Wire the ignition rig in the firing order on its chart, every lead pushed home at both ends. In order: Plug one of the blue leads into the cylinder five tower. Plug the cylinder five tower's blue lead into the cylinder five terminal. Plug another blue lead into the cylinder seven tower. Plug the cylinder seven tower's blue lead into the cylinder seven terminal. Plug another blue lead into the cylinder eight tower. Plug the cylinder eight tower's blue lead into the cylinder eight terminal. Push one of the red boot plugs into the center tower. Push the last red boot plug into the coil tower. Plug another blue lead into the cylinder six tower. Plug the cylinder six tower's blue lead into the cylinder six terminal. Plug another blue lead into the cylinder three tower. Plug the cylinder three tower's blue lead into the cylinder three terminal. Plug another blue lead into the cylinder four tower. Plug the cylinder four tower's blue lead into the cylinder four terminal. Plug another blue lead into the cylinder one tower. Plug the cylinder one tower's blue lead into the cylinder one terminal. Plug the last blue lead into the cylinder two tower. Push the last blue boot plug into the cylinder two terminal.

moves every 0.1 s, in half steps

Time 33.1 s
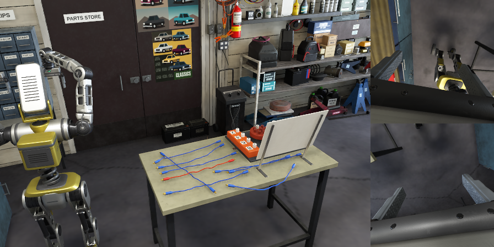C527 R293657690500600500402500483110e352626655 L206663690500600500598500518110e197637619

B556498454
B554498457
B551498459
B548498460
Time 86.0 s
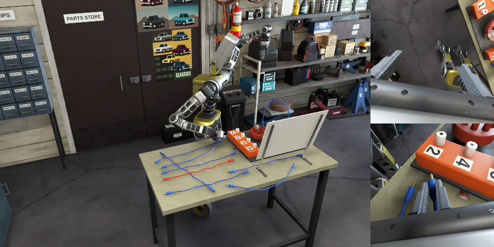C527 R561772721559555559579476444014e475743736 L655663851500600500458500409110e607642892

R504484500490492494500
R510470501481482490500
R512466500474476487500
R512468500473476485500
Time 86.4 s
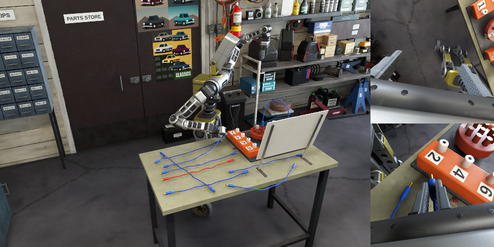C527 R563766721555559559583462460014e476742733 L655663851500600500458500409110e607642892

R514468501476476486500
R518470499476474486500
R520472498476474486500
R521474500476474486500
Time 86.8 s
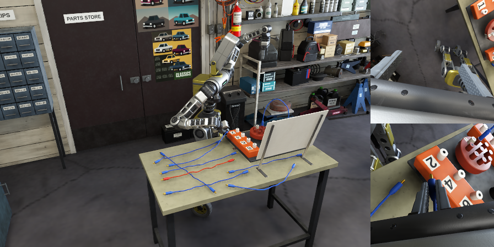C527 R567759721551564557584448484014e478742725 L655663851500600500458500409110e607642892

R521474500478474485500
R522476499478476485500
R524478498477474483500
R526478497477474483500
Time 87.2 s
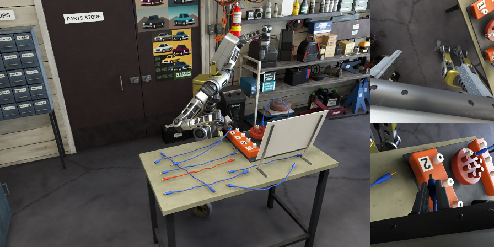C527 R572754720547568556578438510014e483742717 L655663851500600500458500409110e607642892

R526480497478474485500
R525480500478474485500
R527482499478474485500
R527482499478474485500
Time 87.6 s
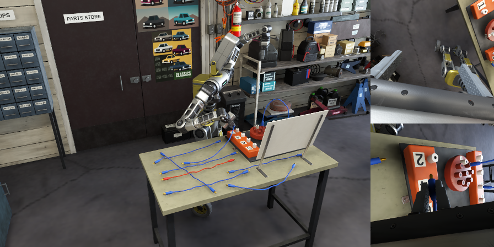C527 R578750720545572553566434535014e488740707 L655663851500600500458500409110e607642892

R526482497480474484500e534490463
R526484497480472484500e533490464
R529486498479472486500e532484459
R529484498479474486500
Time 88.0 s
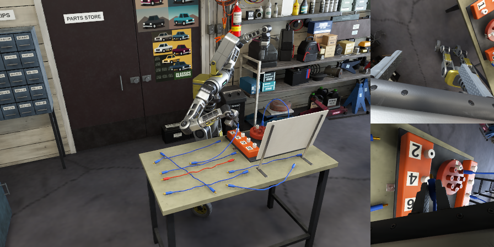C527 R584747720542576550549435558014e495738698 L655663851500600500458500409110e607642892

R527484499480474484500
R528486501480472484500
R530488502480472484500
R530488502480472484500
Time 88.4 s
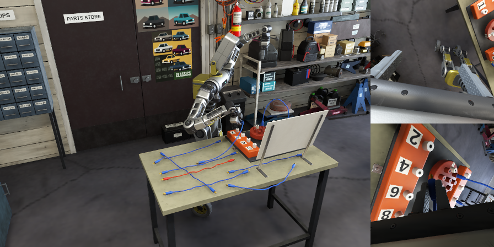C527 R589744720541578547530440574014e502733691 L655663851500600500458500409110e607642892

R529490503480474484500
R528490505479474486500
R529492507479472486500
R529494507480472484500
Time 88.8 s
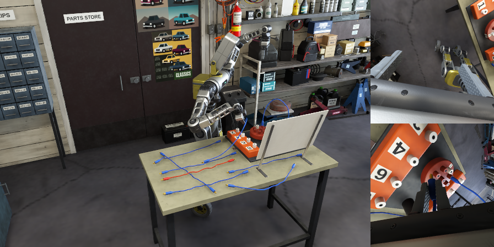C527 R596742721540581543504452588014e509727685 L655663851500600500458500409110e607642892

R528498510480472484500
R528502514481472486500
R527504515481472486500
R525506516479472486500
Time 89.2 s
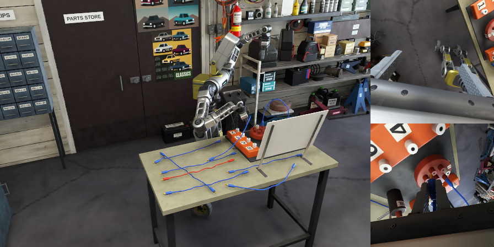C527 R602743724541583539480466592014e517728683 L655663851500600500458500409110e607642892

R523506517479472486500
R525506516479472486500
R525506516479472486500
R525506516479472486500
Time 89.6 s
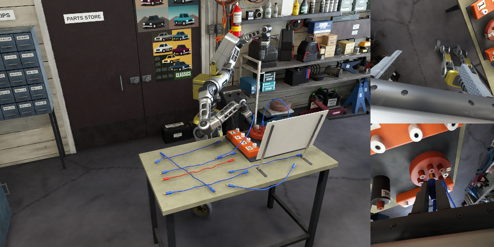C527 R608744727541585534458484590014e525731683 L655663851500600500458500409110e607642892

R526506518479472486500
R531508519479474486500
R546516530485482490500
R555528538493490495500
